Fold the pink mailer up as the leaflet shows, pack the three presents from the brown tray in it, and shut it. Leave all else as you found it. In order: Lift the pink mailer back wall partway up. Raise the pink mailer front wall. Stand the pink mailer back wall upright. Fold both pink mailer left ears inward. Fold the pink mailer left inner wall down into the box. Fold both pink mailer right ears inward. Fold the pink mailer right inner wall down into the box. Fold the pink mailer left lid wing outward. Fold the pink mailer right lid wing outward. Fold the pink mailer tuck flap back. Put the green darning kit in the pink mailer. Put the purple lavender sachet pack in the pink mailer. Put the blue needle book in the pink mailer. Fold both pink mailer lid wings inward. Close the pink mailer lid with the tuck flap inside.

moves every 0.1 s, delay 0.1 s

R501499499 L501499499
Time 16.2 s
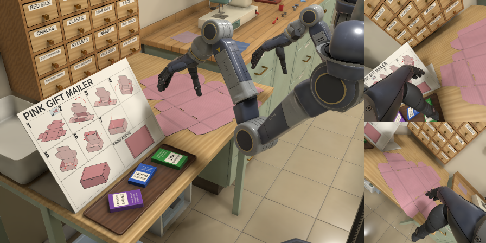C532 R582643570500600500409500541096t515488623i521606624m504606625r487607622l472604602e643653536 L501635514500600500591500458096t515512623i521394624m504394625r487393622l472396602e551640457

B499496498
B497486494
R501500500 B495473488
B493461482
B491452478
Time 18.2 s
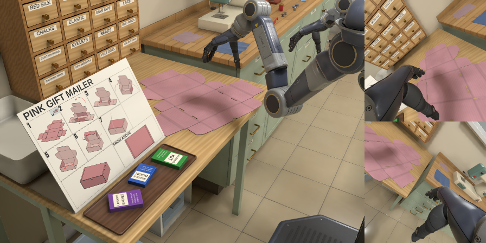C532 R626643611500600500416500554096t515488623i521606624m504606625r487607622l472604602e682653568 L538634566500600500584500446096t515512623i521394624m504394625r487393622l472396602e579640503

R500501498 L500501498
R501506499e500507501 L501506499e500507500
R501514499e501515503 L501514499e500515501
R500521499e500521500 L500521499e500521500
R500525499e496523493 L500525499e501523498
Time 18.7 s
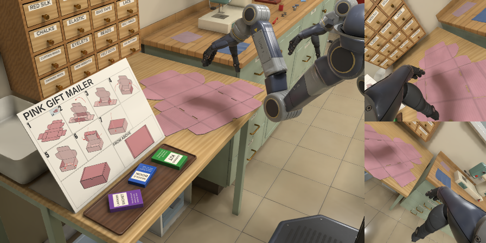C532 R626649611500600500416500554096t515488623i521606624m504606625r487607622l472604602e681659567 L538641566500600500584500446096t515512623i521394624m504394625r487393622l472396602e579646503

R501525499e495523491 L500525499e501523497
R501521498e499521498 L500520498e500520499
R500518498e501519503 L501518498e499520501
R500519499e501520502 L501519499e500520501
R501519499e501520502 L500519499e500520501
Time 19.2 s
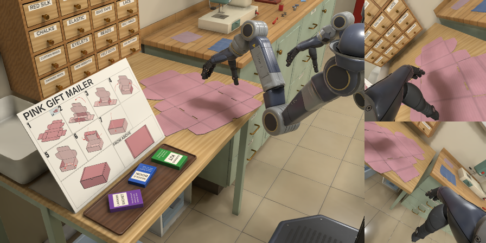C532 R626661611500600500416500554096t515488623i521606624m504606625r487607622l472604602e680671565 L538653566500600500584500446096t515512623i521394624m504394625r487393622l472396602e580658502

R501517499e503519506 L500517499e499519502
R500511499e506514511 L500511499e497514503
hold
hold
hold
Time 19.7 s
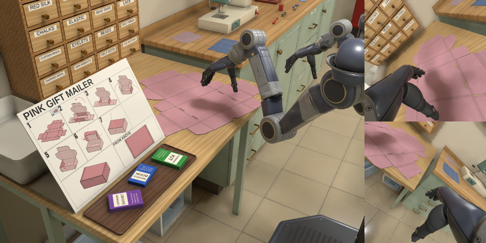C532 R626666611500600500416500554096t515488623i521606624m504606625r487607622l472604602e682677569 L538658567500600500584500446096t515512623i521394624m504394625r487393622l472396602e579664503

hold
hold
hold
L500498498
L497495497502501500500
L494491496503501501500e489498496
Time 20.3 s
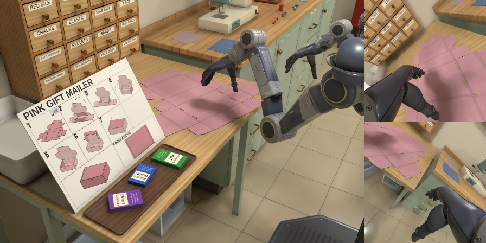C532 R626667611500600500416500554096t515488623i521606624m504606625r487607622l472604602e682677568 L537657566500600501584500445096t515512623i521394624m504394625r487393622l472396602e579664503

L491488495503501501500e483496493
L489486493504502501500e480495491
L488484491505503501500e478495487
L487483488505503502500e475494484
L487482485504503502500e473492480
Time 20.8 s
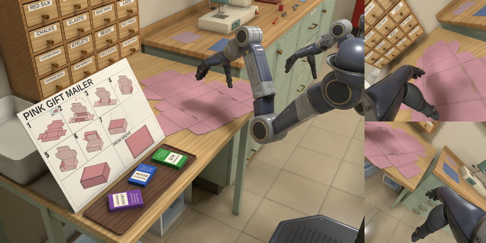C532 R626667611500600500416500554096t515488623i521606624m504606625r487607622l472604602e682677569 L531650563497600508581507442096t515512623i521394624m504394625r487393622l472396602e567661497

L488484482503504502500e472491476
L489488479501505502500e472491471
L490491477500505501500e473490468
L493495474499505500500e476489464
L496499471497505500500e479489462
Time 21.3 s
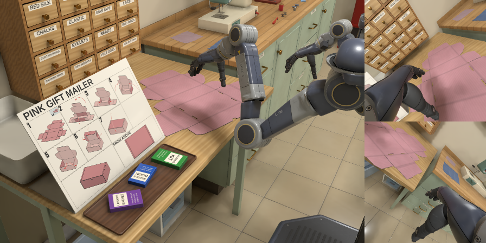C532 R626667611500600500416500554096t515488623i521606624m504606625r487607622l472604602e682677568 L525644551495599510576510436096t515512623i521394624m504394625r487393622l472396602e553656480

L498503469496504499500e483489461
L500507469495504498500e486489460
L502510469494503497500e490489462
L504511470494502495500e493490464
L505511472494502495500e496491467
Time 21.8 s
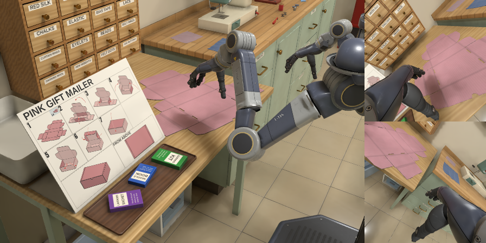C532 R626666610500600500416500554096t515488623i521606624m504606625r487607622l472604602e682677568 L525648534500600501572500430096t515512623i521394624m504394625r487393622l472396602e546650458

L506511475495502495500e498492472
L506509479496502496500e500494477
L505507483496501497500e501495483
L504505489497500497500e500496489
L503503494e500498494
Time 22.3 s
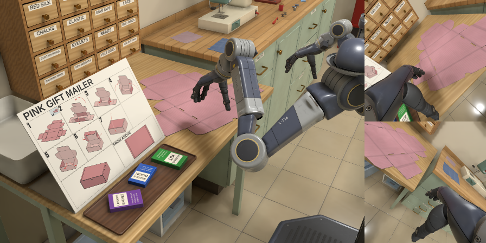C532 R626666610500600500416500554096t515488623i521606624m504606625r487607622l472604602e682677568 L528653523507599493569490429096t515512623i521394624m504394625r487393622l472396602e546647447

L501500498
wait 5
L501499499
hold
hold
R481494495499504499500 L489504507
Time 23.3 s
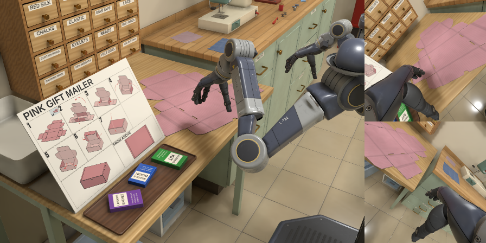C532 R626667610500600500416500554096t515488623i521606624m504606625r487607622l472604602e682677568 L529653523508599492570489429096t515512623i521394624m504394625r487393622l472396602e546647446

R462489490498508498500 L477508514
R454488490498510498500 L472510517
R455488490498510498500 L472511516
R455487489499510499500 L473510516
R455487488499510499500 L473509516e494493510
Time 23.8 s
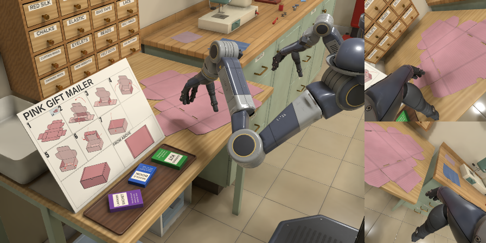C532 R605661606504600496425506566096t515488623i521606624m504606625r487607622l472604602e670666597 L515658531508599492569489429096t515512623i521394624m504394625r487393622l472396602e543645452

R454489489498510499500e454471535 L473509515
R454492492498509499500e459465533 L473509515
R454497497499508499500e467463528 L473510516
R455504503499507500500e474465521 L473509516
R459513511499505500500e482480510 L473509516
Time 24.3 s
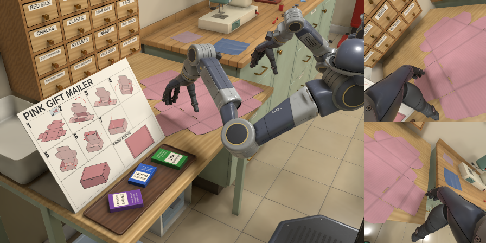C532 R579657602507600493438510578096t515488623i521606624m504606625r487607622l472604602e649647613 L500664540508599492569488429096t515512623i521394624m504394625r487393622l472396602e540641459

R464521517e487495500 L473509516
R468526521e492502496 L473510517501501501500
R473526521500500501500e494503496 L475509515
R485517513 L486505509
hold
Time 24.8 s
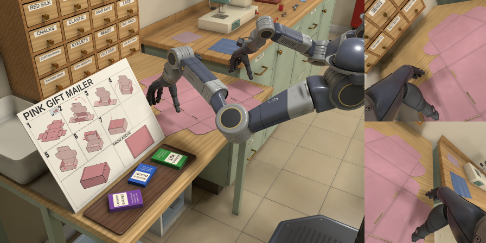C532 R560669612507599492441511580096t515488623i521606624m504606625r487607622l472604602e643646613 L485670549508599492569489428096t515512623i521394624m504394625r487393622l472396602e538636469

L501498499
R502500499
R501503500 L501502499
R502516499 L502516499
R503528498 L502528498
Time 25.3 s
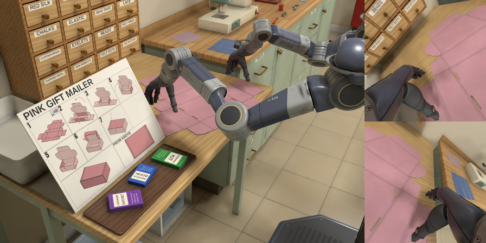C532 R560671612506599492441510580096t515488623i521606624m504606625r487607622l472604602e645648612 L485671549507599493569490428096t515512623i521394624m504394625r487393622l472396602e539638469

R503526498 L502526498
R502517498 L502517498
R502508499 L501508499
L501504499
hold
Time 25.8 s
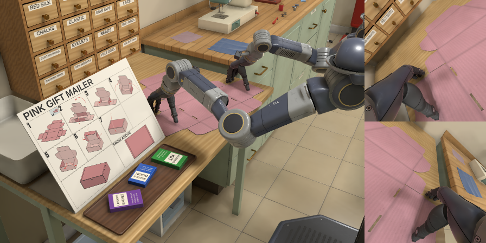C532 R561680612505600493441509580096t515488623i521606624m504607625r487607622l472604602e647652609 L485680548506600493569491428096t515512623i521394624m504393625r487393622l472396602e541642468

hold
R504502496 L511501490499498499500
R508500493498499499500e504500502 L523500481499496499500
R513500492498496499500m500498501 L530500476499494499500e509515475
R517500492499494499500m500495502 L533500475499493499500m500503501
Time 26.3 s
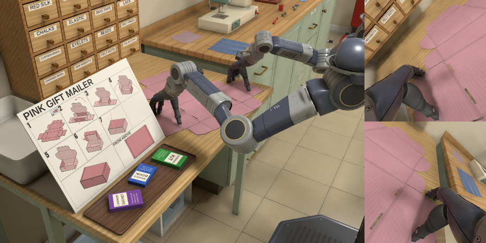C532 R563680610505600493440509579096t515488623i521606624m504610624r487607622l472604602e650653610 L491680544506600494572491431096t515512623i521394624m504391625r487393622l472396602e544647460

R519500492499493499500 L535500475499493499500
R518501493499492499500m499495501 L535500476499493498500m500503501
R517501493499492499500m499495501 L534500477499493498500
R518501492499492499500 L534500477499493499500m500503501e517515484
R518501491499492499500 L534501477499493499500e518514484
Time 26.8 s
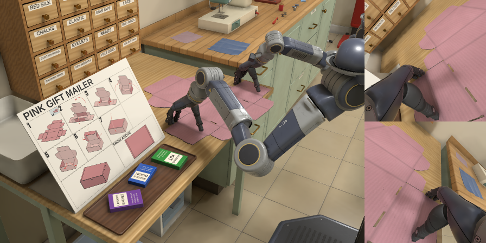C532 R572680607506600494429509570096t515488623i521606624m504607625r487607622l472604602e660656608 L510680531507600495580491441096t515512623i521394624m504393625r487393622l472396602e554657449

R517501491499492499500m500496501 L534501477499493499500e520514487
R517501491499492499500 L534501477499493499500e522515489
R516501491499493499500m500496501 L532500479499493499500e521514491
R510501494499495499500 L520500488m499503500
R504501497 L507501496
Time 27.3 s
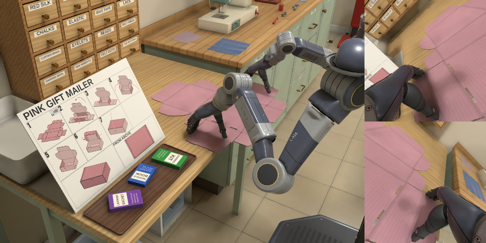C532 R580680602507600494420509560096t515488623i521606624m504606626r487607622l472604602e668658606 L527680519508600496587491452096t515512623i521394624m504394626r487393622l472396602e565665443

Lm500502500
L500500499500500499500
Rm501497500
R500499500t500504501i500496501m501499500r500496500l500497502 L501498501t500496501i500504501r500504500l500503502
R491487505499500498500t500511501i500488501m501500500r500488500l500491505 L502488505t500489501i500512501m500501500r500512500l500509505
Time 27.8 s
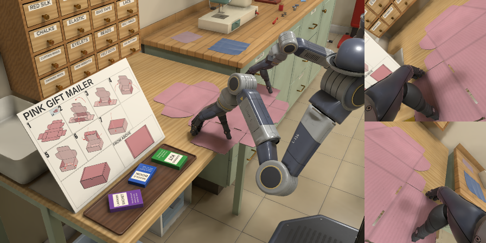C532 R580680602507600494420509559096t515488623i521606624m503605625r487607622l472604602e668658606 L528680519509600496587490452096t515512623i521394624m504395625r487393622l472396602e565665443

R480474511499499497500t500512501i500488501r500488500 L504478511500500501500t500488501i500512501r500512500
R468476518498498496500t500513500i500488500r500488500l501491504e463471522 L516482520501501502500t500487500i500512500m500499500r500512500l501509504
R460484523497498496500t500512500i500489500m500501500r500488500l501490503e461469518 L529493526501502502500t500488500i500511500m500499500r500512500l501510503
R457486525497498496500t500509501i500495500m500496500r500499500l500499500 L535498527501503502500t500498500i500501500m500501500r500501500l500504501
R457487525497498496500t500504500i500498500m500497500r500498500l500495501 L535499527502502503500t500489500i500505500m500508500r500501500e495500523
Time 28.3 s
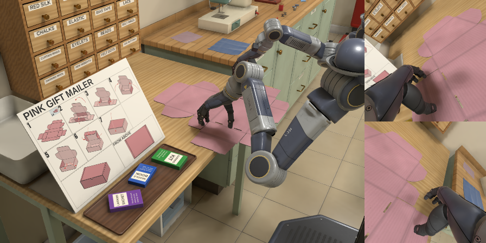C532 R564670611515598491419518556075t515506624i521587625m504606626r488588622l473590609e648643616 L536673529506600496587493451075t515494624i521413625m504395626r488412622l473410609e558662453

R457488525497498496500t500502500i500498500m500489500r500497500 L535499528502502503500t500496500m500503500r500503500l500503501e494499525
R457488526497498497500m500489500r500495500 L534499527502502503500i500504500m500509500r500505500l500505501e495498529
R459489525498499497500m500489500 L533499526502502502500t500499500i500503500m500512500r500505500e497498529
R462490523498499496500m500489500 L531499524501502502500r500504500e498497529
R475493516t500512499i500494500m500499500 L521499516501502502500i500502500m500512500
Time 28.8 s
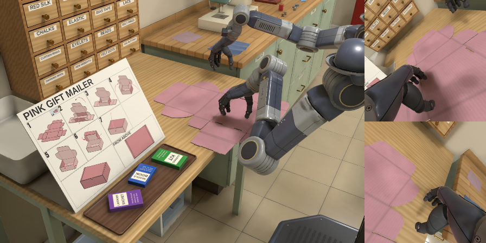C532 R541664625524596485419528552064t515509625i521585625m504592626r488585622l472587609e623626613 L555673545501600499585499447062t515489624i521416626m504408626r488415622l472415609e556661468

R491497506501499500500t500499500i500499500m500499500 L509500506t500488499i500507500m500501500
R500499501t500498500i500501500m500496500 Lt500501500i500501500m500500499
L501499499t500502500m500503500
Li500497500
hold
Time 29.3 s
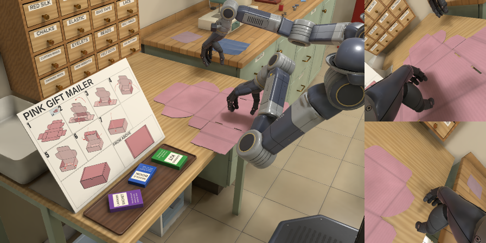C532 R536662628525596485419529551060t515510624i521584626m504585626r488585622l472587609e621623612 L558673547499600500584500446055t515487624i521419626m504415625r488417622l472415609e556661470

hold
R502499499
hold
hold
R501500499 L501512499
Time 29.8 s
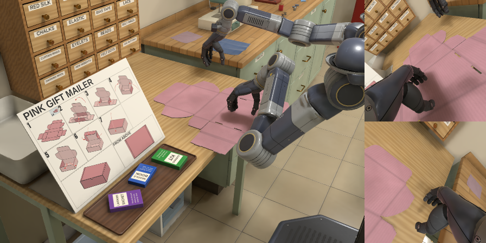C532 R536662628525596485419529551060t515509624i521584626m504584626r488585622l472587609e621624612 L558673548500600500584500446056t515489624i521418626m504418626r488417622l472415609e556661470

L501524499
R501500499 L500523499500499500500
R501500499 L500515499501499501500
L502507499503500505500e504504490
R500501499 L503507498505500509500e505505487
